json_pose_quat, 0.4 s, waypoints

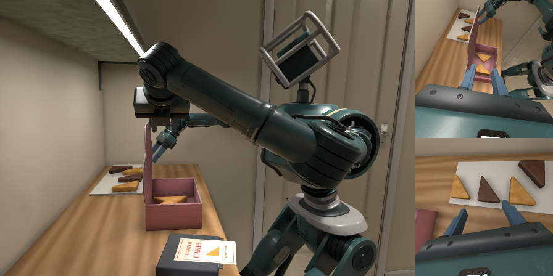R 491 -375 957, 64 12 -76, 18 -98 -1, 78. L 494 129 1148, -11 -79 -60, -99 14 0, 34. Base. Camera 564 771 1224, -26 -95 -16, -96 26 2
{"right": {"position": [0.491, -0.375, 0.957], "rotation": [0.035, -0.935, -0.081, -0.343], "gripper": 0.078}, "left": {"position": [0.494, 0.129, 1.148], "rotation": [0.337, 0.586, -0.676, 0.294], "gripper": 0.034}, "base": [0.000, 0.000, 0.000]}

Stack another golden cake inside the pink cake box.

{"right": {"position": [0.528, -0.482, 0.919], "rotation": [0.098, -0.899, -0.244, -0.351]}}
